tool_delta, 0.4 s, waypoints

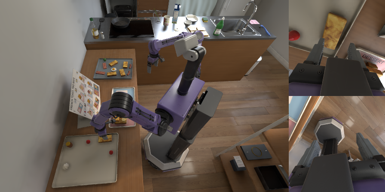R 85 765 862, 0 100 0, 57 0 82, 94. L -268 976 374, 0 100 0, -29 0 96, 61. Base. Camera 1044, 2 80 60, 100 -2 0

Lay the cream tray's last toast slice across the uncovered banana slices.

R500500500 L512484521501500518500 B500500500
